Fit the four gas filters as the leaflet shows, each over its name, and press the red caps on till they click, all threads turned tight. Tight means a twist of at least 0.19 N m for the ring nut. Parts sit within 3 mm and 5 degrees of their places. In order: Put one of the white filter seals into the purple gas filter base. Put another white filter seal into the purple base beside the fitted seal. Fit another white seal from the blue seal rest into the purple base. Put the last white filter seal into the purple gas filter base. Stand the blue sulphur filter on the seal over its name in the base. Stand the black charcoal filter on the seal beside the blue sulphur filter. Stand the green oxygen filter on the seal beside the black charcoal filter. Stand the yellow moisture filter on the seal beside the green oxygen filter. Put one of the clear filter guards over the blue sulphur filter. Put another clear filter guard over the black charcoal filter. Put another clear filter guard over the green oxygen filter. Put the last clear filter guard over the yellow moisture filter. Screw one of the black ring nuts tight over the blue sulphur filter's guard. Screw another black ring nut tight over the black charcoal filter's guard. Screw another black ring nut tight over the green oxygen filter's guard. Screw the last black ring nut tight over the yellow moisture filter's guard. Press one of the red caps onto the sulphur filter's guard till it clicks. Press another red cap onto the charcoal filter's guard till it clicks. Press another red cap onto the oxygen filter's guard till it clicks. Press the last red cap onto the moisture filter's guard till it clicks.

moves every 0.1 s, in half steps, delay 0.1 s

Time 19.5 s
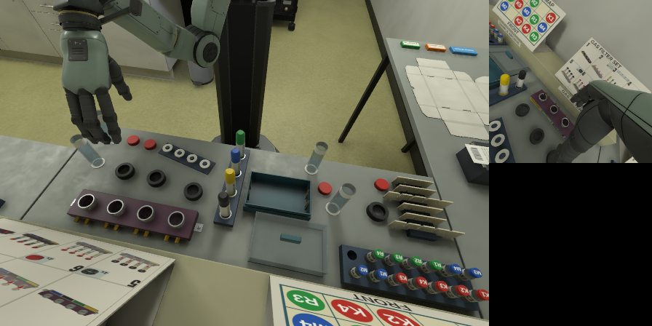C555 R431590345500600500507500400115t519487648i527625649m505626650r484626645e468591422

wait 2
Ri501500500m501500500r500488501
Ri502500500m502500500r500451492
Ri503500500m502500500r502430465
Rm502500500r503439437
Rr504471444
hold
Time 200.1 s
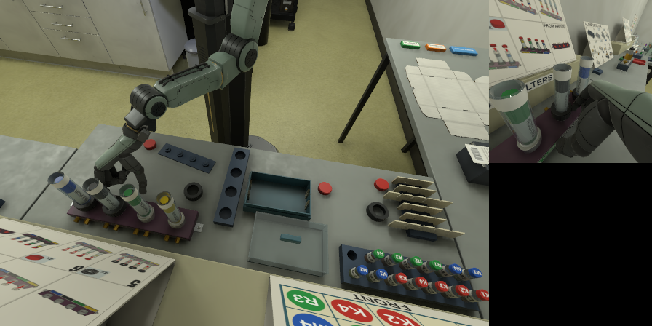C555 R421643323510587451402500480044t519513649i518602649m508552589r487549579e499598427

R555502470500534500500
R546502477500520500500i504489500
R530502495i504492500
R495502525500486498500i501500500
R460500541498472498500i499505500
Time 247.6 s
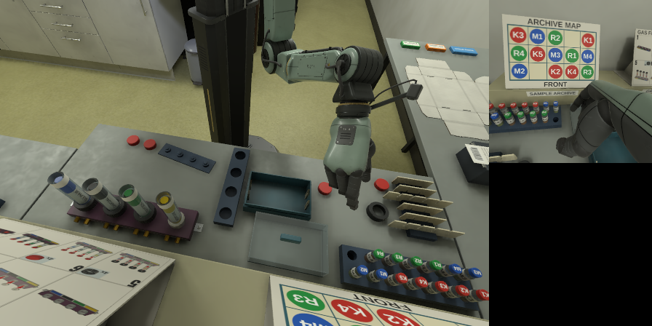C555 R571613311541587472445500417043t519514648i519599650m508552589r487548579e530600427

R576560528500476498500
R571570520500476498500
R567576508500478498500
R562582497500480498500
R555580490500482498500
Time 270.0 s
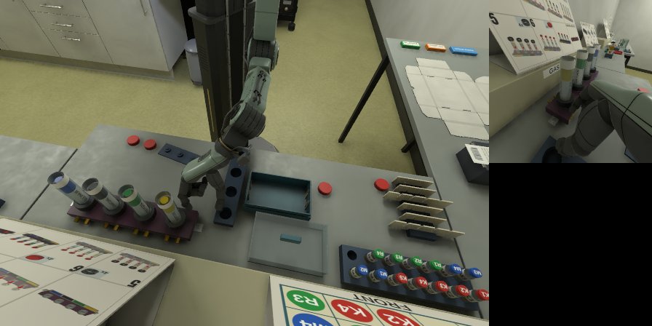C555 R473644316503587451400500494041t520513649i520594650m508553589r487549579e517602433

R421498513498462500500
R423500475500466500500
R449500441500474500500
R484500433500482500500
R511498458500490502500
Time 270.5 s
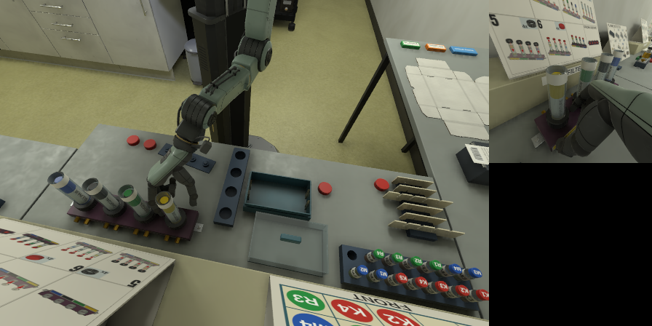C555 R457644312518587454406501465043t519513649i520598650m508553589r487549579e511601432

R525498493500498502500
R525500523500508500500i499501500
R524500537500516500500
R538502534500526500500i500494500
R552504518500534500500i501493500
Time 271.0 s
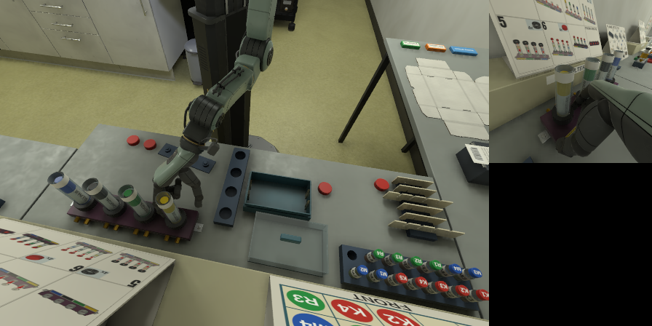C555 R462644314515587453404500470046t520513649i518604650m508553589r487549579e512601432

R560502493500540500500i502491500
R559502473500540500500i502491500
R543500471500526500500i503490501
R522500477i504485501
Ri504481501
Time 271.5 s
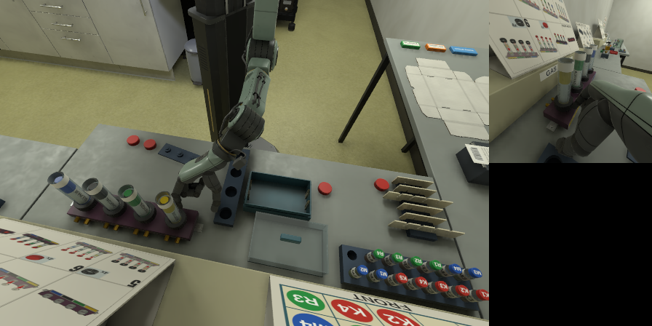C555 R472644313498587451400499503049t519513649i517610649m508553589r487549579e517601429

Ri505478501
Ri505476500
Ri506475500
Ri506474500
Ri506473499
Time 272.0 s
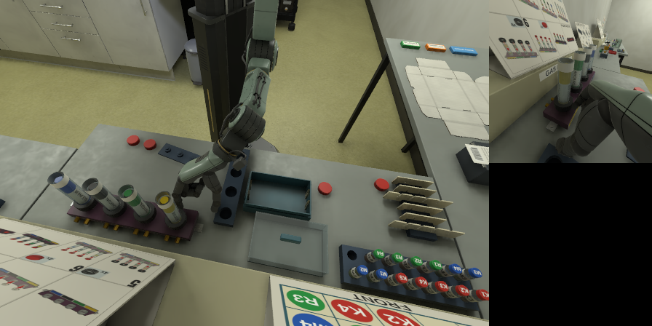C555 R472644314498587451400499504047t519513649i517607649m508553589r487549579e517601429

Ri507472499
R512500483i507472498
R512500483i507472498
Ri507473497
Ri507473497
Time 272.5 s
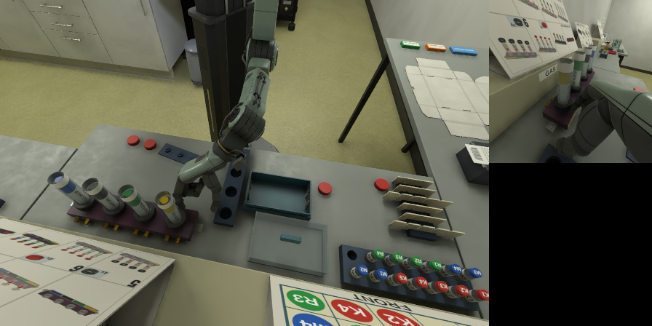C555 R472644314497587451400499504045t520513649i518601650m508553589r487549579e517601429

R517500488
R515502512i498512502
R499500530500490498500i496521503
R465498542500476498500i496520502
R437500543500466500500i497510500
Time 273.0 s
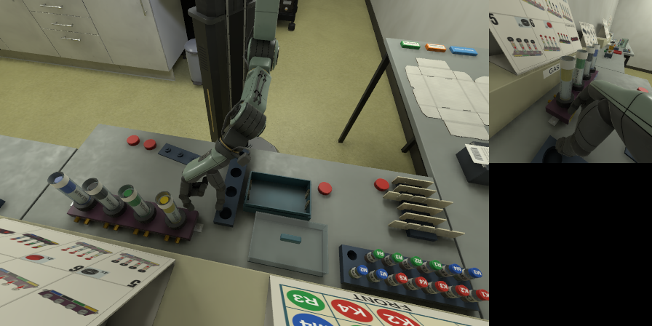C555 R474644316503587451400500495040t519513649i521592650m508553589r487549579e517602432

R425500517498464500500i499504500
R422500485498466500500i499502500
R444498470500476502500
R478500468500488502500
R498498464500494500500
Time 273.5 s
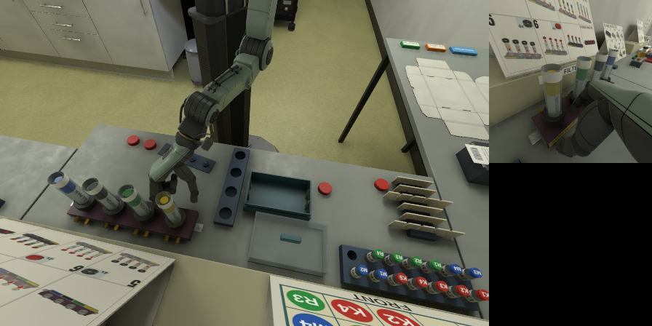C555 R457644315516587453405500468043t520513649i519599650m508553589r487549579e512602435

R501496460500494500500
R500498464500492500500
R499500470500494500500t500502500i500499500
R500500482t500505500i500495500
Rt500505500
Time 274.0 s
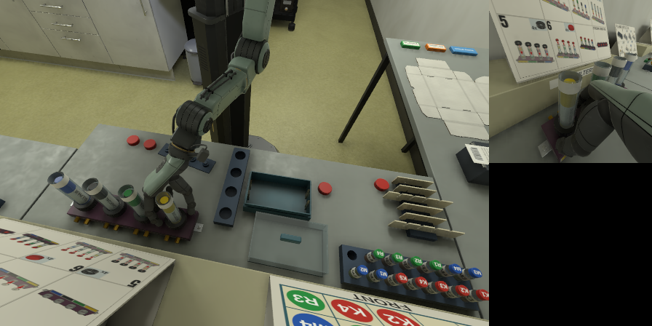C555 R457644306519587454408500462042t520514649i519598650m508553589r487549579e508599426

Rt500505500i500495500
Rt500504500i500495500
Rt500504500i500495500
Rt500504500i500495500
Rt500499500i500495500
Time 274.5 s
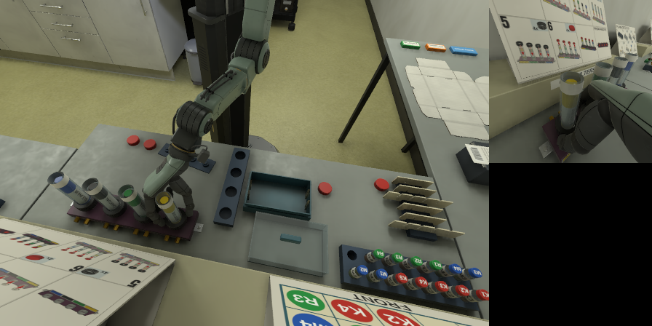C555 R457644306519587454407500462033t519520649i519591650m508553589r487549579e508599426

Rt501507499i501493499m500500499r500500499
Rt501516497i502485497m500500496r500500497
Rt501524495i503478495r500500496
R500500500500512500500m500500496
R502500502500526500500t501524496i503477495m500500496r500500497
R502500502500532502500m500500496r500500497
R502500502500534502500t505523496m500500496r500500497
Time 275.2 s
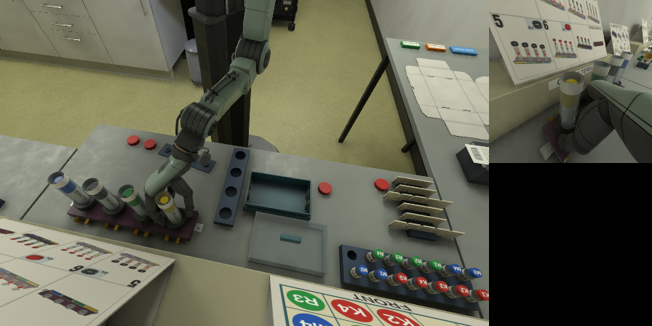C555 R457644306515587453404501471029t517522648i520589650m508553584r487549575e509599425

R504500502500534502500t507523496m500500496r500501497
R502502502500534502500t510523496r500501497
R504502498500534500500m500500497r500501497
R505502493500534500500
R503502492500536502500t512523496m500501498r500501498
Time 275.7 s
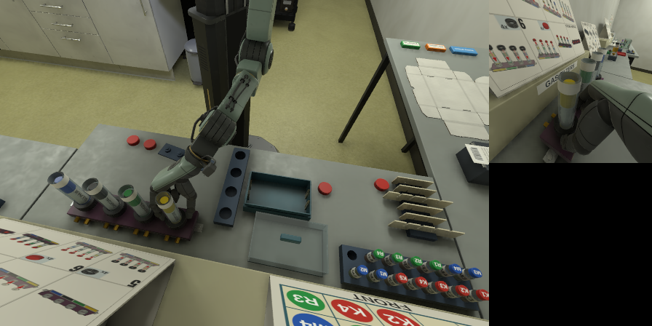C555 R457643307500587450400500501028t513523648i520587650m508553578r487550570e512598421

R503502492500534502500
R501500494500524500500t516523496m500501498r500501498
hold
Rt517522496i502480495r499501499
R499500488
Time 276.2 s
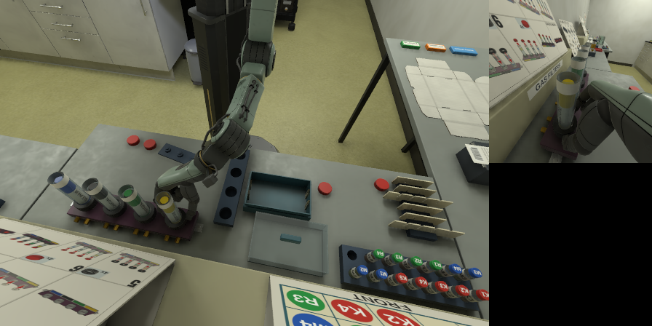C555 R458643308489587452403500523027t511523647i520586650m508554576r487551567e513596416

Rt514518498i501484497
Rt506507500i501494499r501500500
R499500490t500499500i501500500
R499502492i501500500
Rt501499500i500501500
Rt502500500
Rt502499500i500502500
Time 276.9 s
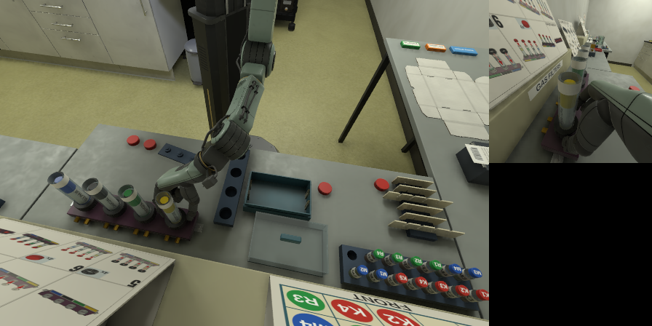C555 R457644307488587452403500524031t510521647i520589650m508554575r487552567e513596415

Rt504495501i500507500m500499504r500498503
R500500500t507491501i500511500m500499507r500498506
Rt508492501i500508500m500500507r499499508
Rt505497501m500500507r500499507
Rm500500507r500499506
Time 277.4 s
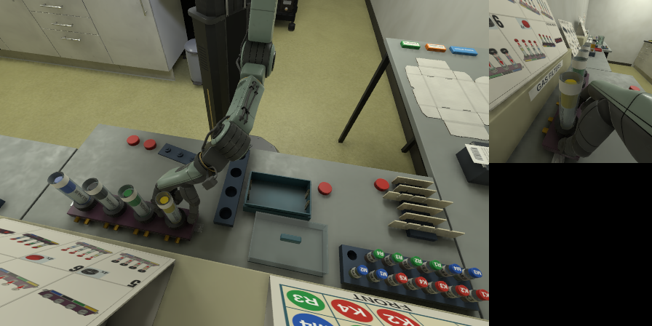C555 R458644307488587452403500524044t517513648i520599650m508553581r487550573e513596415

R501496510t501502500i500499500m500499506r500499504
R505492524
R508490539m500500502
R510484549r500500501
R508478539
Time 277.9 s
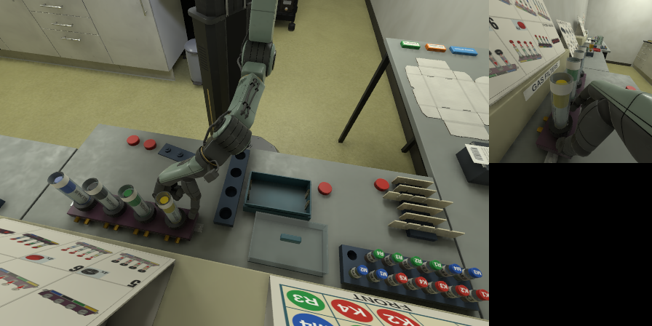C555 R458642312488587452403500524042t520514649i520598650m508552589r486549579e514598420

R504476520
R501484506
hold
hold
hold
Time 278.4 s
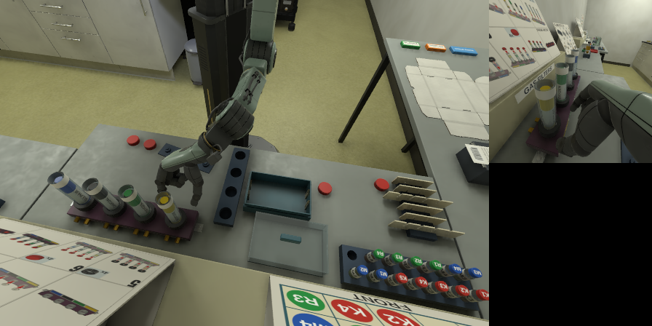C555 R459638317488587452403500524042t520514649i520598650m508553590r487549580e515600425

hold
Rt500498501i500503501m500500503
Rt500491501i503511501m499503520
Rt500482501i506520501m498520545
Rt500477498i508519499m499556554
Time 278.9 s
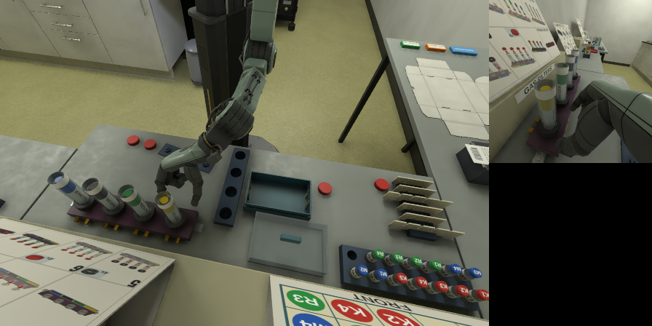C555 R459638317488587452403500524047t519511649i520602651m508552595r487549580e515600425

Rt500482498i508515498m501568539
Rm502545515
Ri503507498m502526501
hold
hold
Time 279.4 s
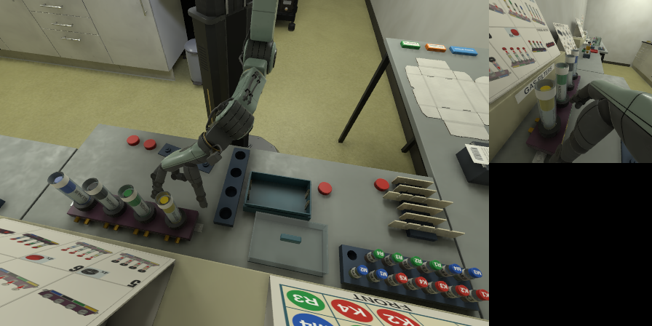C555 R459638317488587452403500524114t519487648i530623650m508619650r487549580e515600425

Rm500502500
R500498502t500505501i500499500m500499500
R493488509502498502500t500509501i500496500m500495500
R482474518504496502500t500512501i500493500m500492500
R466472536508490501500t500511500i501493499m500490500
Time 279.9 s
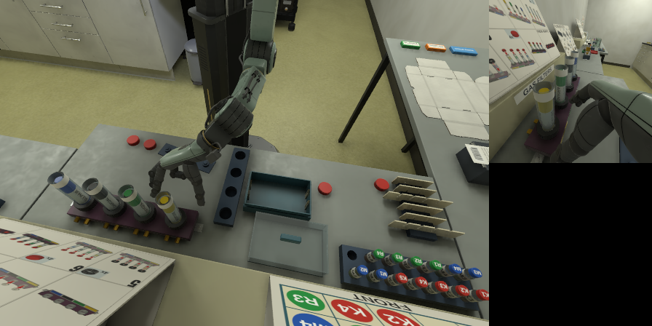C555 R458636319488587453403499523107t520494649i530618651m508623650r487549580e515600426

R450476554512484501500t500511500i501493499m500489500
R443486563516480500500t500511500i500493499m500489500
R441492565516480502500t500511500i500492500m500489500
R441498565516482502500t500511500i500490500m500489500
R443500563516482502500t500511500i500489500m500489500
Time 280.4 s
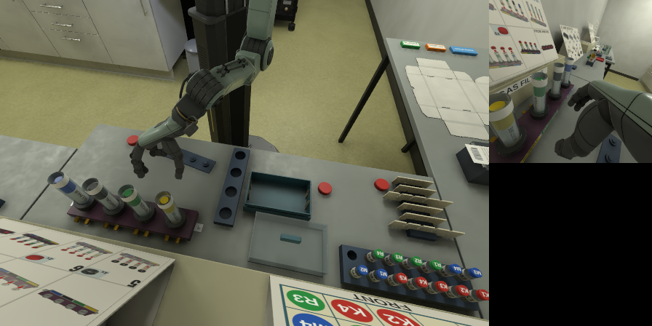C555 R444631335495593463400497506076t520511649i531607650m508606650r487549580e512601433

R443504563516480502500t500510500i500489500m500489500
R443506563516480502500t500502500i500489500m500490500
R441506563514482502500t500501500i500495500m500495500
R441510563516482502500t500501500i500495500m500496500
R443512563516482502500t500504500i500498500r500500499
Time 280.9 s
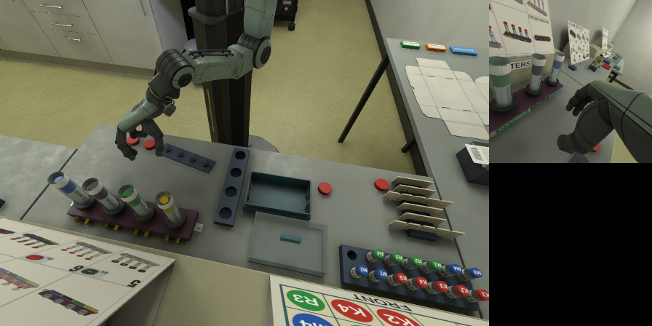C555 R428633353499597476401496487053t520519649i531592650m508592650r487549580e510602439

R445514563516482502500t500499500i500499500m500499500r500500501
R445516563516480502500t500501500i500499500r500500501
R443518561516480502500
R443522561517482504500
R448528558517482504500r500500499
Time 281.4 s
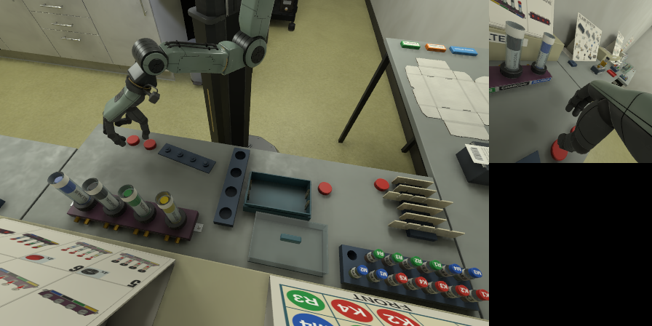C555 R412638371501600492405498468050t520521649i531590650m508591650r487549580e506602441

R459532547512486503500
R471532531506492501500
R486520516
R497508506502500502500
hold
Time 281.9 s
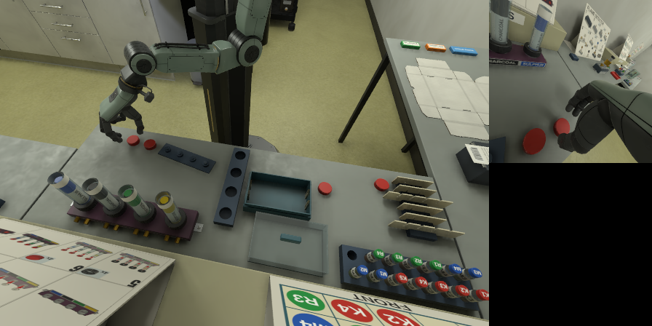C555 R404645380500600499409500459049t520522649i531590650m508591650r487549579e502601441

hold
R500498500500500500500
hold
R500504500
R500514500
R500522500
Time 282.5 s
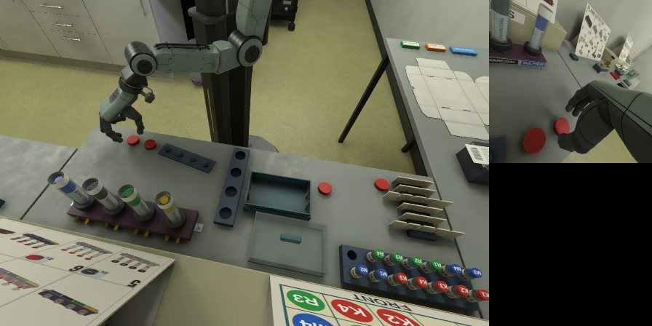C555 R404645380500600500409500459049t520522649i531590650m508591650r487548579e502601441

R500526500500500498500
R500524500t500503500i500497500m500497500
R500516500t500505500i500494500m500495500
R500510500m500495500
R500506500t500504500i500494500m500495500
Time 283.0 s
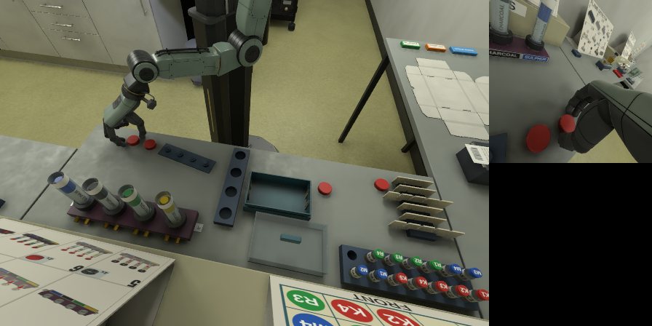C555 R404651380501600500409500459044t520524649i531587650m508588650r487548579e503601442

Rt500504500i500494500m500495500
Rt500504500i500494500m500495500
Rt500501500i500494500m500495500
Rt500505499i500497499m500498499
Rt502524494i498489497m500491496r500500498
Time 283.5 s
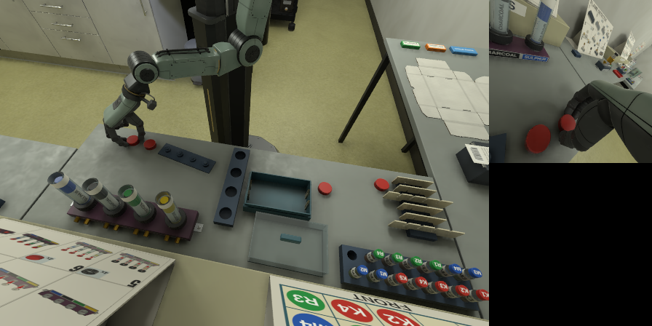C555 R404651380500600500409500459035t520527649i531581651m508582650r487548579e503601442

Rt504541486i497481494m499483493r500500496
Rt505548481i497477492m499479491
Rt505545481r500500496
Rt505545481i497475491m499478491r500500497
R502498500r500500497
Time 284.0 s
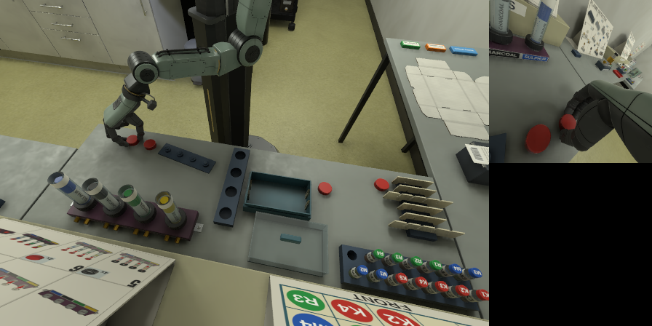C555 R404652380500600500409500459030t520530648i532580650m508581649r487549575e503601442

R502480498r500501497
R498456486500496500500
R492436467500486500500m501476490r500501497
R490426451500478500500
R489426439500476500500r500501497
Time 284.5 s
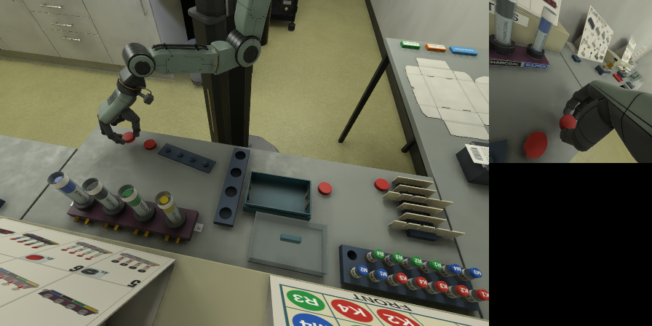C555 R403643377500600500411500455029t519531648i533578650m506581650r487550571e500601440

R488430433500476498500
R488434429500474498500
R486436429500474500500t506544481r500501499
R486438427500476500500
R487440423500476500500
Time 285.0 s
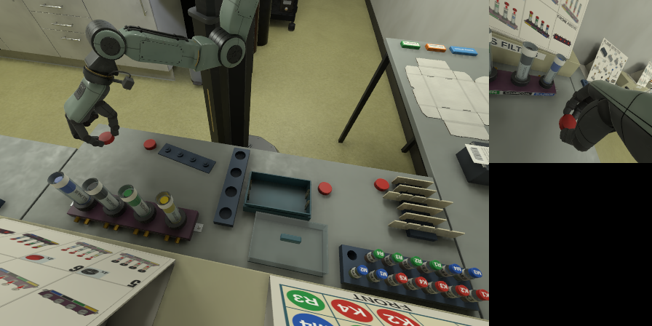C555 R400624358500600500424500435029t519531648i533578650m508582650r486551568e486595428

R485444423500474500500
R485448419498474500500
R485452417498476500500
R484458415498476500500
R486470413498476500500
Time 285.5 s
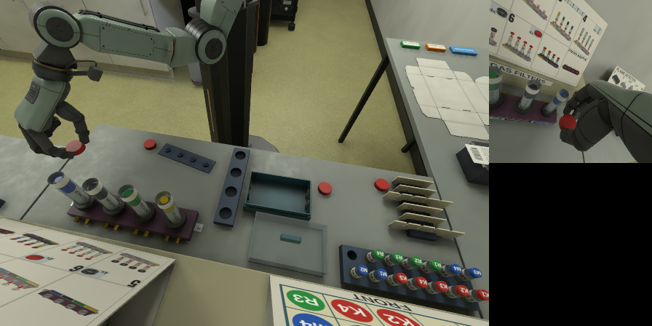C555 R396609336500600501442501418029t519531648i533578650m508582650r486551567e472582413

R487486421498478500500
R489502439498486500500
R492512463498494500500t507544481i494476491
R496510486
hold
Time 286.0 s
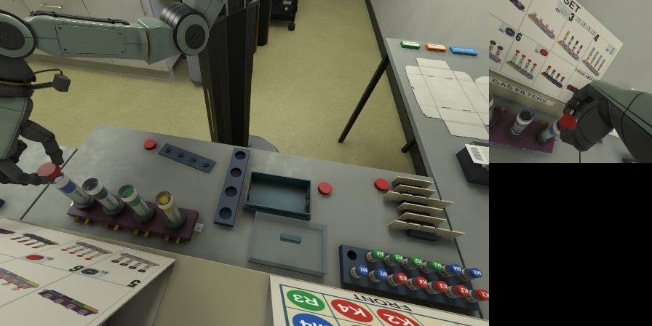C555 R392606317501600501456501410029t519531648i533578650m508582650r486551567e463570402

hold
hold
hold
hold
hold
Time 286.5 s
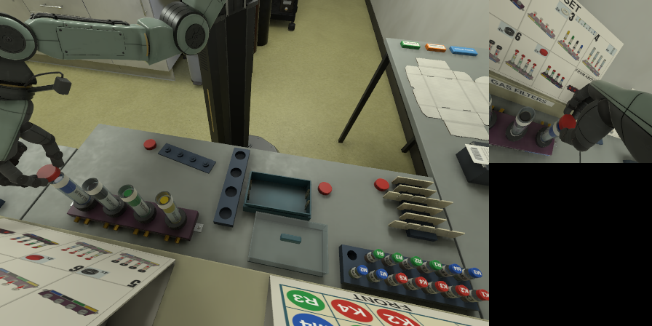C555 R392607317500600500456500410030t520531648i532579650m507581650r486551567e464570402

R504508502496500500500
R506518503492500501500
R504522502
R500522500
R500524500
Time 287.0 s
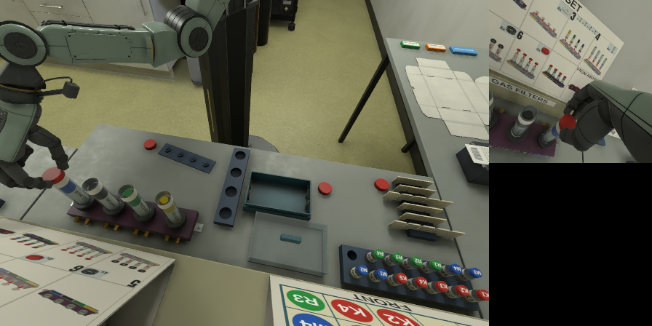C555 R393610317500600496456497410030t521531648i532579650m507581650r486551567e465572404

R500528502
R500528502
R502536502
R502536500t504545481i496477492m499478491
hold
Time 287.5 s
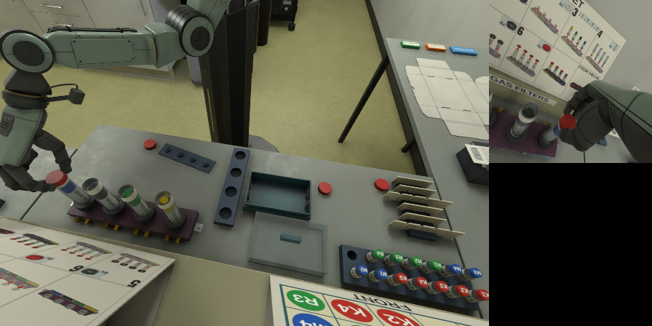C555 R393613317499600495456495410030t521531648i532579650m507581650r486551567e465573404

hold
R502534502
R500532502
R500524502
R500516500
R500508500
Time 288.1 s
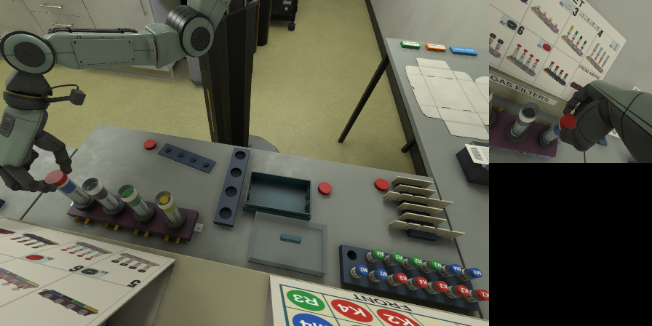C555 R393613317499600495456496410029t521531648i533578650m506581649r486551567e465573404

R502502502t503535488i496483495m501483494
R502500502500500500500t501512497i498494498m501494498
R500500500t500499500i500501500m500499500
R500498500m500501500
hold
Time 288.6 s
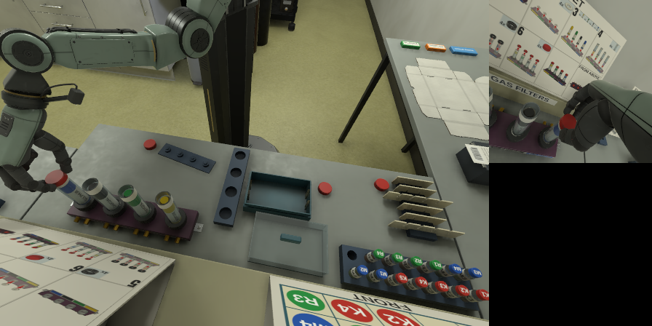C555 R393613317499600496456496410032t521529648i533579650m506581650r486551567e466573404

Rt500501500i500501500m500501500
R500500502t500498500i500503500m500503500
Rt500494500i499508500m500507500r500499503
Rt499491500i498511500m502511500r500497507
Rt499495500i498507500m502507500r500497508
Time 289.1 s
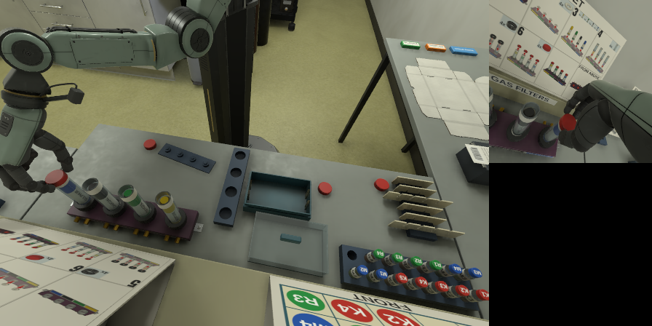C555 R393612317500600496456496410039t521526648i533583650m506585650r486551568e466573404

Rm502502500r500498508
R500498500m501498500r500500505
R500482502t500501500r500500504
R503466510
R510464537
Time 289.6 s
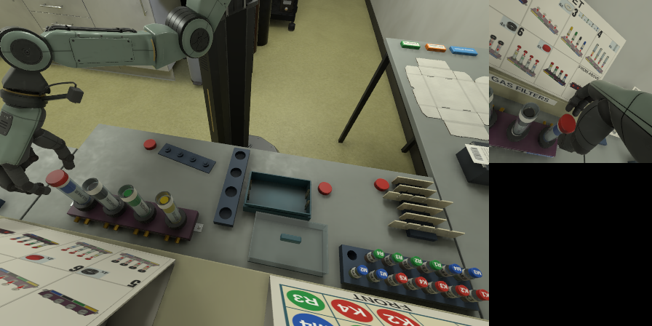C555 R393611317500600496456496410050t520521648i531591650m508591650r487548578e465573404

R520474568502500500500
R530492585
R536512588
R536530586
R538542582504498498500
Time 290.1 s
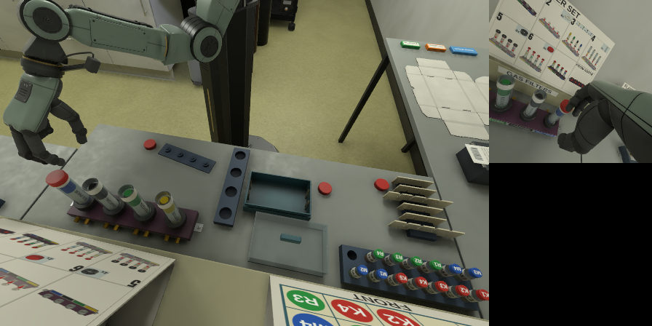C555 R399606335499600496456496410049t520522649i531591650m508590650r487548580e472583415

R537550578
R537554576
R536560572
R536564570504500500500
R536566564
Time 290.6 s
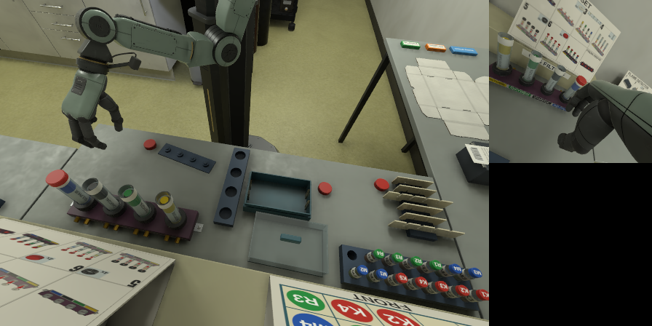C555 R409620357499600497457497410049t520522649i531591650m508590650r487548580e486595430

R533568561
R533572557502500498500
R530572553
R520560538502500500500
R512544521
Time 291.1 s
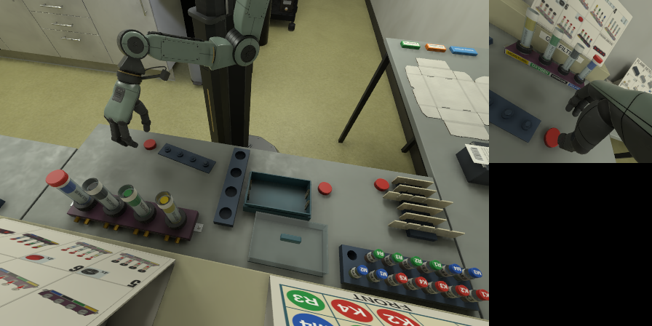C555 R418639373500600499457499410049t520522649i531591650m508590650r487548580e501601442

R505524507
hold
hold
hold
hold
hold
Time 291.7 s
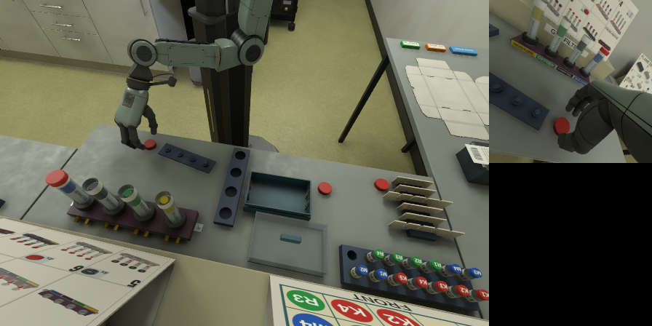C555 R420645376500600500457500410049t520522649i531591650m508590650r487548580e504602444

hold
R498500500
hold
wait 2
R502510500
R502520500
